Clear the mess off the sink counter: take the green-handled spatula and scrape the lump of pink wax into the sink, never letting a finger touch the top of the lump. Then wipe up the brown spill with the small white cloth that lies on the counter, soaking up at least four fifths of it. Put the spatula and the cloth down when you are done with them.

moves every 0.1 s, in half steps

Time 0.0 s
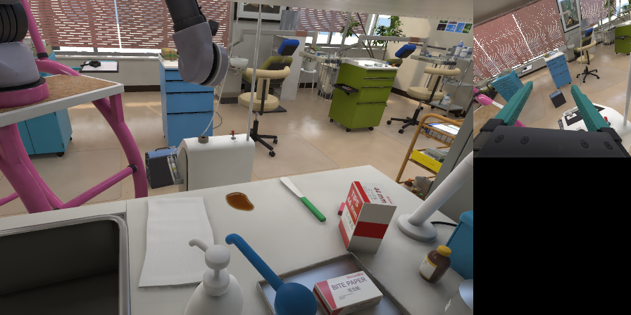C529 R474537461483515597590543509080e439442408

R499498502
R514502493498506499500
R539508480496514495496
R566514464491524492500
R587520454490532489493
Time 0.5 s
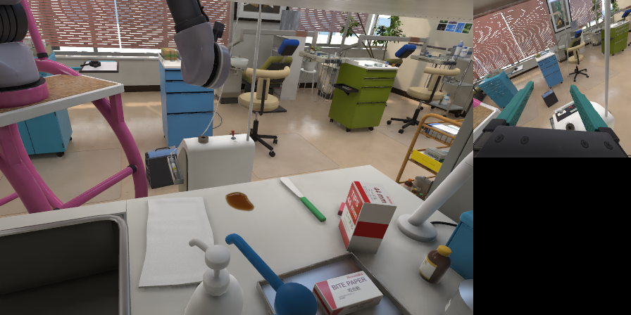C529 R484539456495520598592540497073e440443407

R599522447489538488500
R604524443489538488497
R603526440486538489500
R603530433486538489496
R597532427483534489500
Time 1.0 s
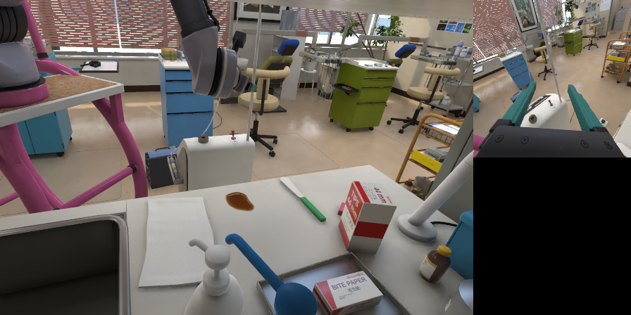C529 R511547440528528592589528464066e443447406

R591536423482530491496e523528505
R582542417480526494500
R573548414479520496496
R566552409475514498500
R560558410471506500497
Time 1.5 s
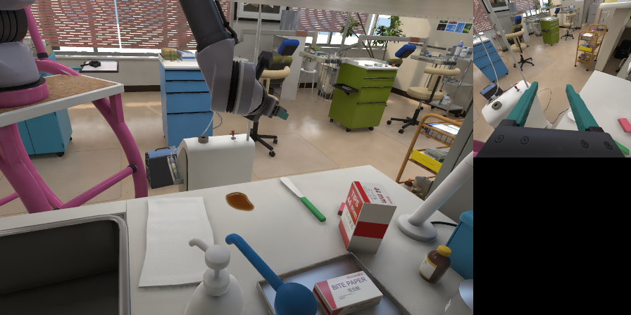C529 R531559417544543579582516445055e449457404

R556566417468498501500
R551572421466490504500
R547572428465484506500
R542570435465482506500
R539572440465480506500
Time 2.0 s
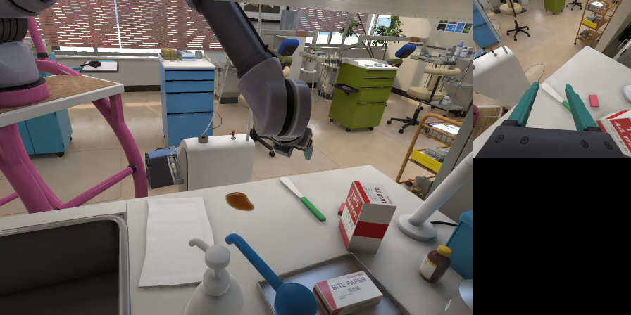C529 R543577398533566567588505453055e458475401

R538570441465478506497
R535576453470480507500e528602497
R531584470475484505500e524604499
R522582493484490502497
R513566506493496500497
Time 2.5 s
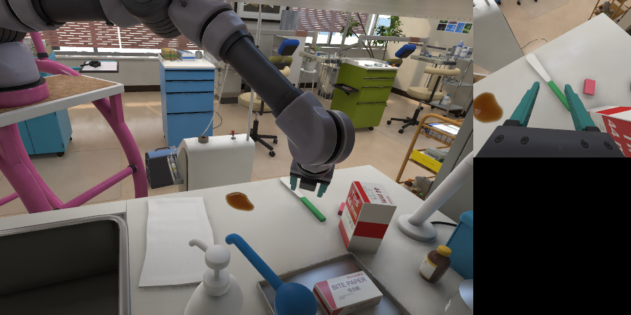C529 R551598389520581556594500466052e465500400

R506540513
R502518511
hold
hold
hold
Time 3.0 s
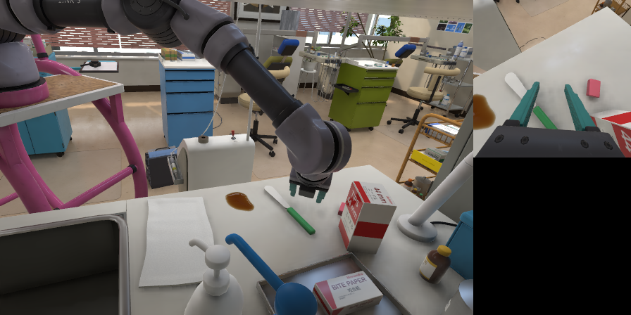C529 R552602391520581555594500465052e465505400

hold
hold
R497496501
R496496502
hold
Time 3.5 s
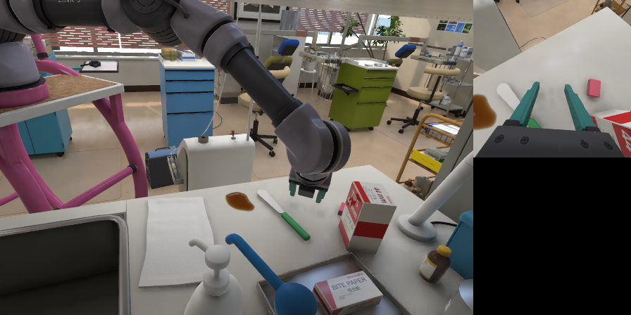C529 R551602391520581555594500465052e465504400

R499496502
hold
hold
R488494490498496499500
R474486471498492499500
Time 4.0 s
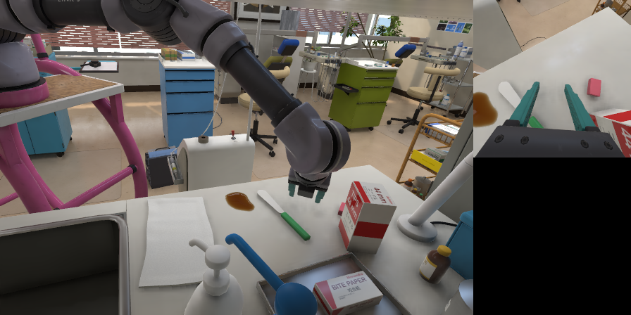C529 R550601389520581555594500467052e465504400

R458486447497486501500
R446492432499480502500
R448502433499480502500
R459508450499484502500
R475506472498490499500
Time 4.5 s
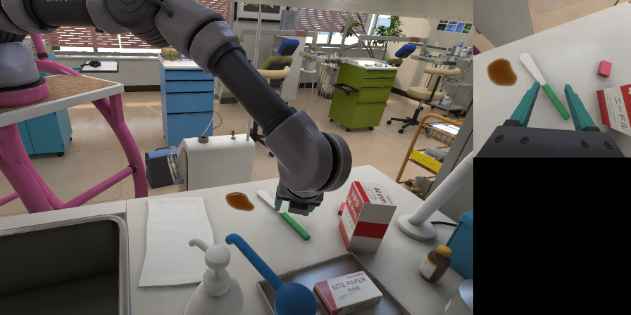C529 R539601375511582557598500481052e462504390

R485502486
R495498497500498500500
hold
hold
R499496502
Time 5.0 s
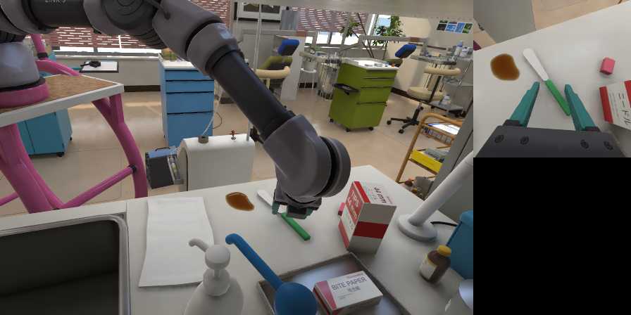C529 R538602374510582557598500482052e462504388

hold
R499502502
R498512499500500500496
R498518499
R498518499
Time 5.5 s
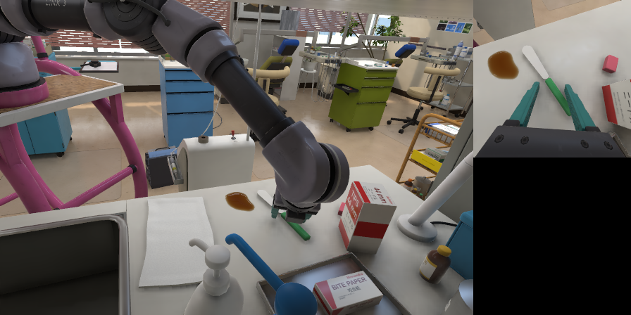C529 R538605373510582557598500483051e462507388

R500510500
hold
R499498502
R498498503500500500460
R499498502500500500460
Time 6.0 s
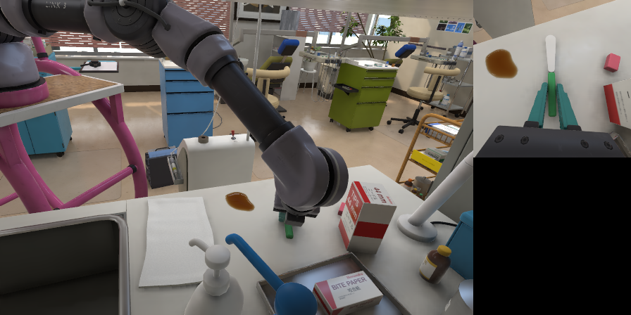C529 R538606373510582557598500482015e462508387

R499498502500500500491
R497498501498500499493
R497498501498500499492
R499498502500500500492
hold
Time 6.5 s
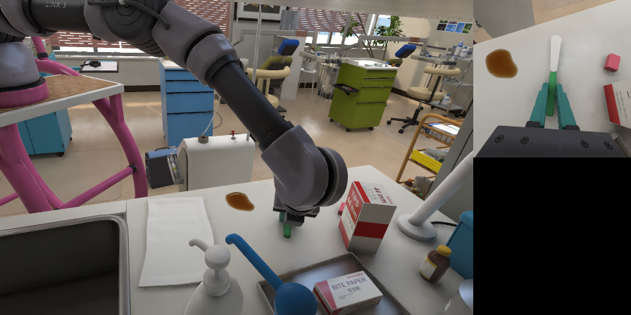C529 R538606373510582557598500482015e462508387

hold
hold
hold
hold
hold
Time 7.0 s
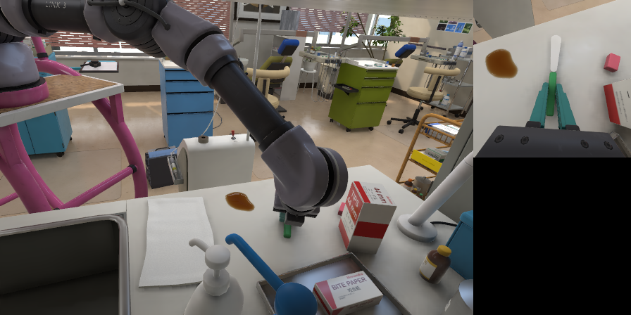C529 R538606373510582557598500482015e462508387

R501470503498498499500
R503444507496494495500e503454521
R514442516485478483500
R521460526476462470500
R528462535471452464500
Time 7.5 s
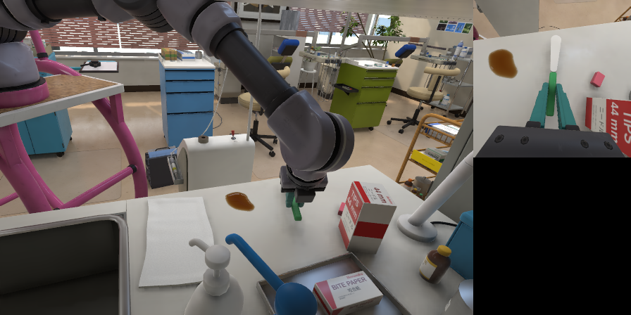C529 R541596377513586549599484502015e463497394

R528456535468450465500
R526452534467450467500
R525450531467448469500
R524448532468446472500
R526448534466446475500
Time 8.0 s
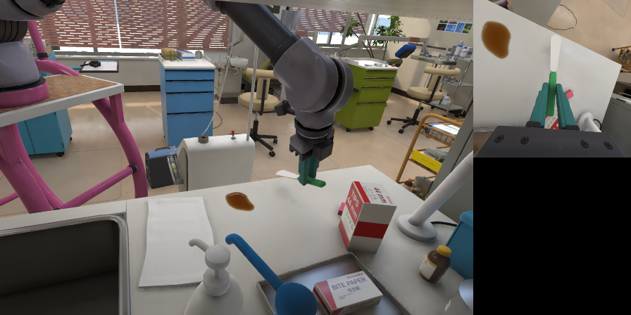C529 R548584385519593531578466552015e461480406

R524450532465446477500
R524452532464446479500
R523458531465446480500
R523462531464444482500e491470551
R523470531462444485500e492478552
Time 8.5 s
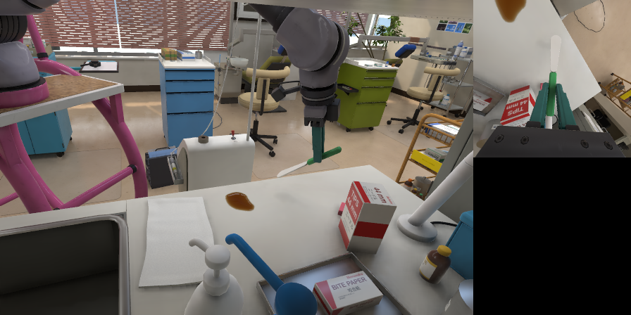C529 R555574393526596512536479591015e459470418

R523472534463444488500
R523482531460446491500
R524488530460444491500
R524496530461444494500
R523502527461446498500
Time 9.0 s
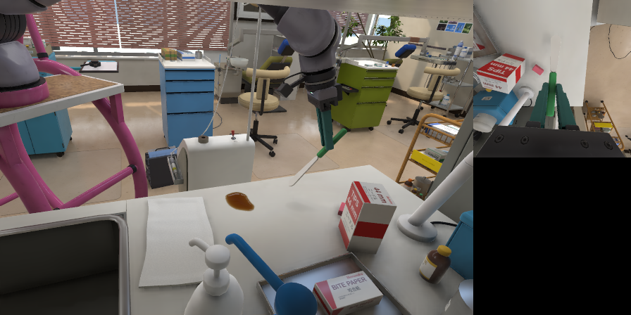C529 R562571400532595493487512598015e458468429

R525510528460446500500
R528516527460446500500
R526524526458444502500
R528530527456446505500
R530538524457448508500
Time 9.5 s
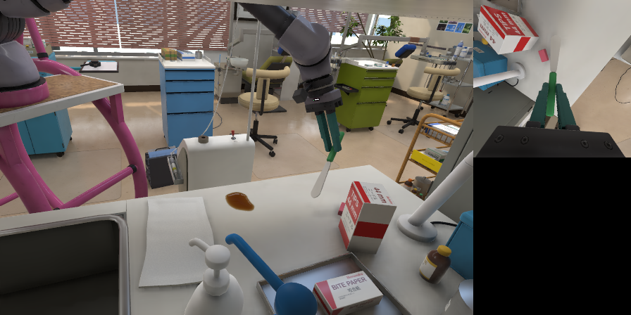C529 R569578407536590475443543570015e460476440

R531542522457448511500
R530544520459448512500
R532548521458448513500
R533552515459448516500
R533550515460452517500
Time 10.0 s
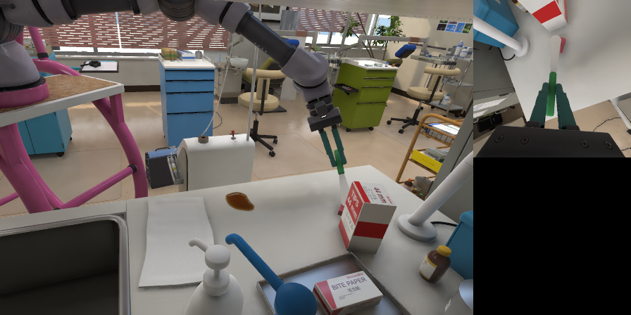C529 R578591412540583461415549518015e464495447

R527540510468462513500
R519528508477472509500
R511512502488484504500
R503502499494494501500
R499496502
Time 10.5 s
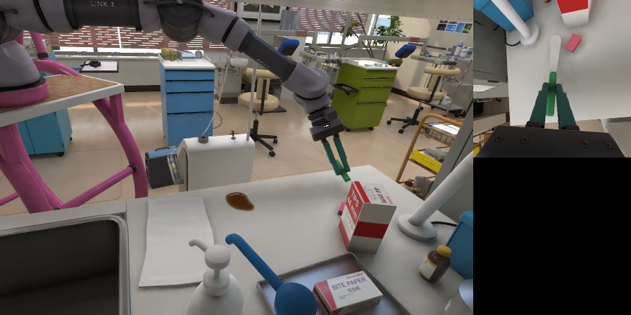C529 R582596413542579456411545496015e466507447

R497496501500500500500
hold
hold
hold
hold
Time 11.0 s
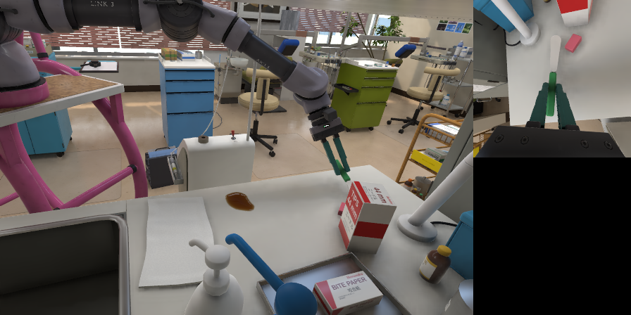C529 R582596413542580456411545496015e466507447

hold
hold
R500512493500504500500
R500526488500508500500
R485524490500508500500
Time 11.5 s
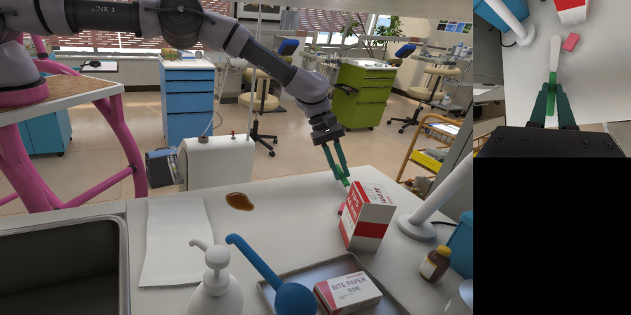C529 R582600411540580455410545499015e466511445

R468506498e491474532
R454496501499500502500
R448498500
R445498500500494504500
R442496501500486504500
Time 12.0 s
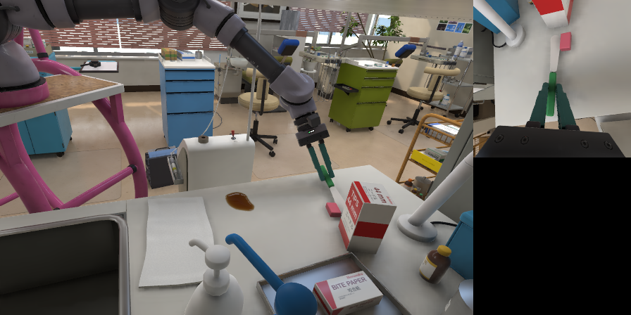C529 R570601411540580455410543496015e463500454

R443496499501476503500
R446496498501470503500
R447498497501468503500
R448496492499468502500
R447498490499468502500
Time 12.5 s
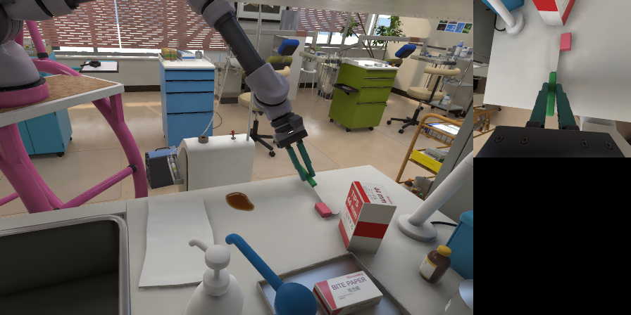C529 R558601411548581466413542475015e460483454

R448498488499468502500
R446498484501472503500
R442496479501476503500
R435496468498486503500
R430498464497494505500
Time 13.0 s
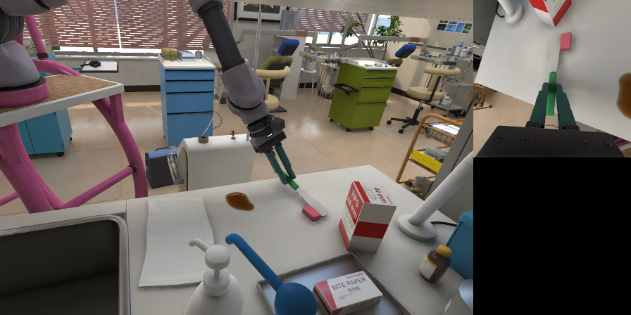C529 R542601405553582477420539455015e457471446

R432498465497492505500
R438496467498482503500
R444498469498474503500
R449498469498470503500
R451498468499468502500e496476428
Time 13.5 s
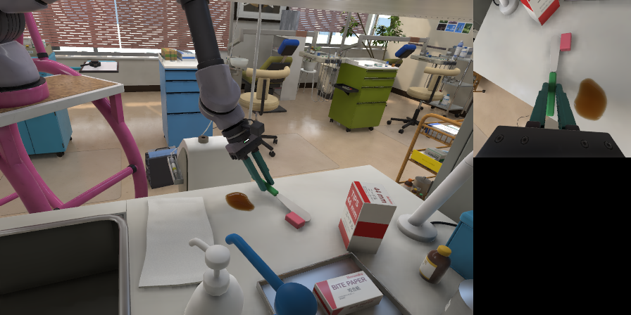C529 R527601396554583485429535439015e455464439

R452498467499468502500e496478426
R454498461498472503500e496482433
R454498456497476505500
R451498447494486506500
R448498440491494506500
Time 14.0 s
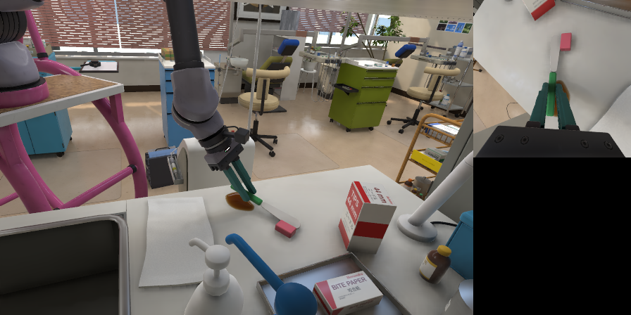C529 R515601385553584493441531425015e454460423

R445500438490498508500
R444498435490498508500
R444498435490498508500
R448498437488498507500
R454500446491500506500
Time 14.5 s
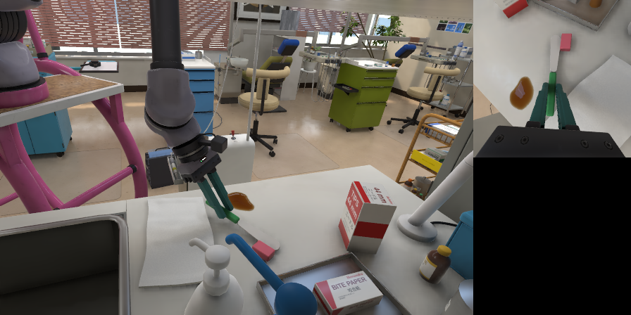C529 R502601368548587486441520422015e453459419

R463498457492500505500
R476498475
R489498491
R497498498
hold
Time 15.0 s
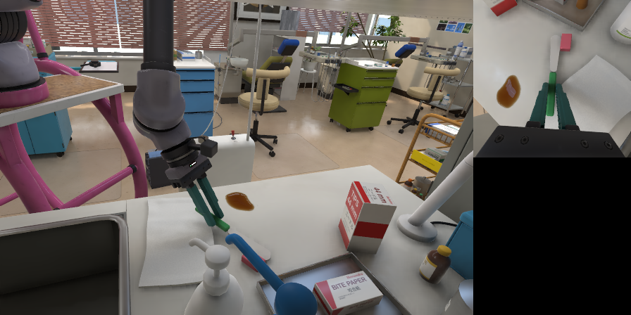C529 R498601363546587484441517421015e453460417

hold
hold
hold
hold
R501498503
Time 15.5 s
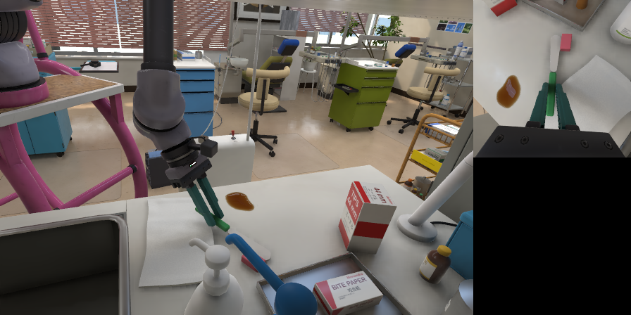C529 R498601363546587484441517421015e453460417

hold
hold
hold
R484498487496500502500
R471498472492500505500
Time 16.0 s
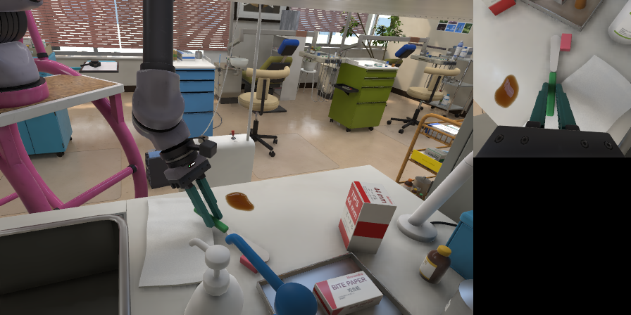C529 R496602362545587483440515421015e454460417

R465498463491500506500
R466496461490500508500
R471498467491504506500
R479498477492510505500
R495498492495518504500
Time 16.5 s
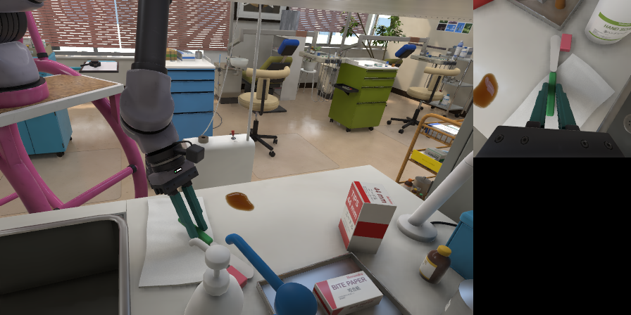C529 R489602354540588475436507423015e454461418

R508496503495526504500
R515498510496532502500
R515498510496534502500
R516498508499532502500
R517498506499532502500
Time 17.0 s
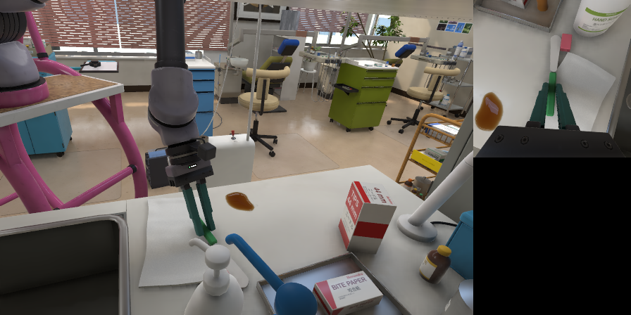C529 R493602355529588463418504443015e455462424

R517496504498532503500
R517496506498532503500
R517496504498532503500
R515498503498530503500
R501498498499524502500
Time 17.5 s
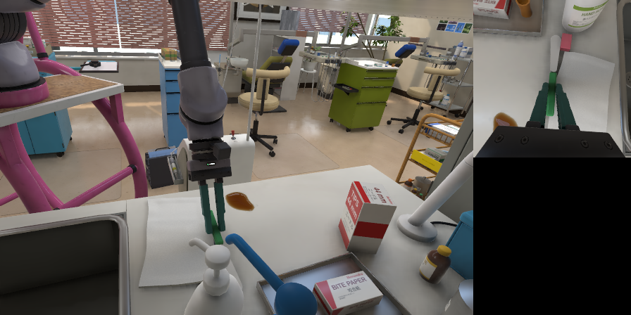C529 R498602356516588456406500466015e455463425

R486498496499516502500
R470498495500504500500
R461498494500492500500
R455496492500482500500
R455496492500478500500
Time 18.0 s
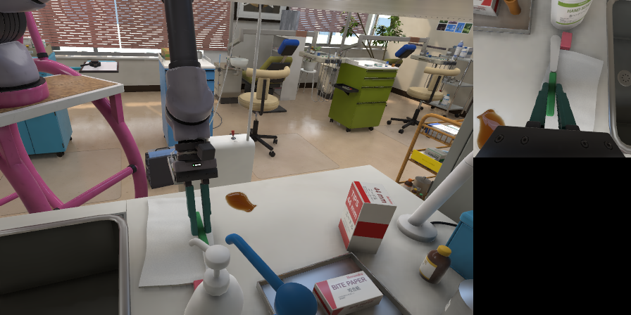C529 R489602354516588456406500465015e455462426

R453496488500486500500
R450498485500494500500
R445498481
R443498482
R441498481
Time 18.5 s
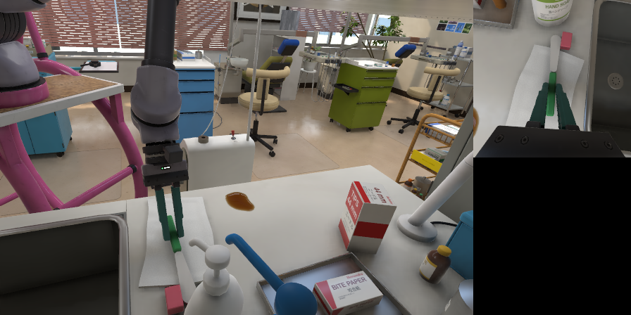C529 R476602350519588457408500460015e455462427

R439498480
R444496480
R447496482
R449496483
R452494483
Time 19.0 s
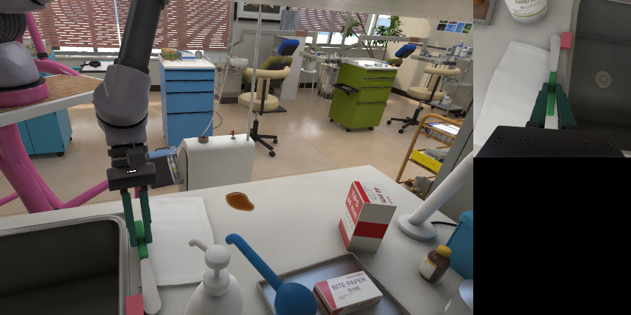C529 R462602345519588457408500460015e456464426

R452494483
R450494485
R453496484
R458498487
R474498493
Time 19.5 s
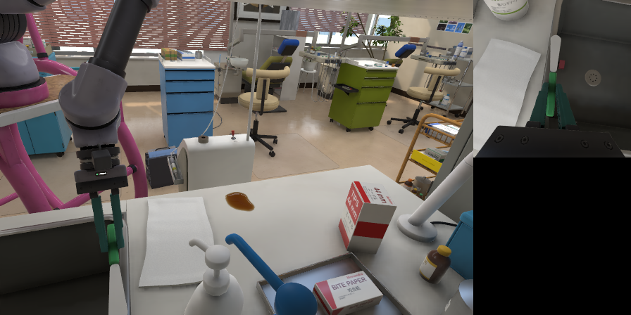C529 R451601341518588457408500460015e457465422

hold
hold
hold
R518482516497500498500
R540468533495500497500
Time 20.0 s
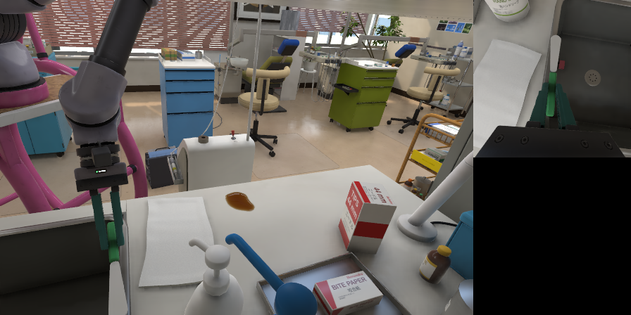C529 R453599343519588456408500460015e456465423

R566460550492500497500
R584466554492500497500
R598480554494498498500
R605492551495496497500
R607498548497496498500
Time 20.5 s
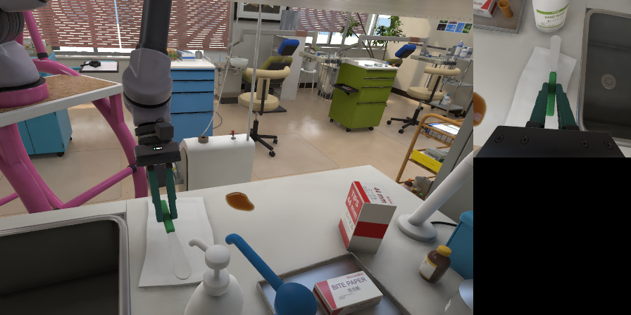C529 R477594355522585452409500459015e453460440

R607500548497496498500
R608502546497494498500
R608504546497494498500
R608502546497494498500
R607502548
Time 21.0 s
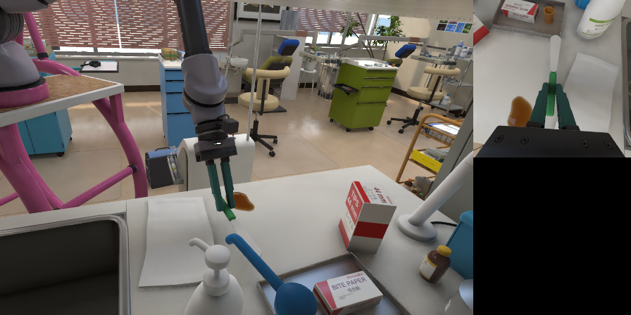C529 R505595367525583451411500455015e454464445

R607500548498494499500
R607502545497494498500
R605504544498494496500
R600508544498496496500e521544501
R588520538498496499500e523552501
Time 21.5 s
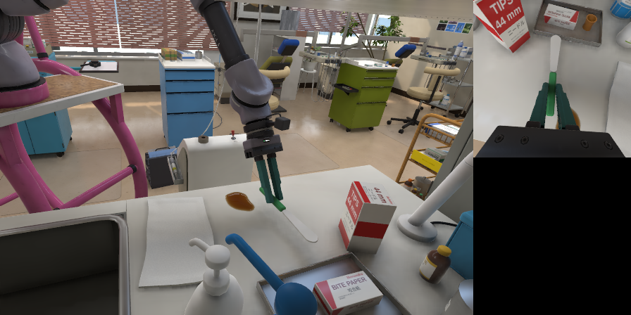C529 R532597379528582450413500452015e458472443

R571532534
R545538522
R526534512499500497519
R510520507
R502506504
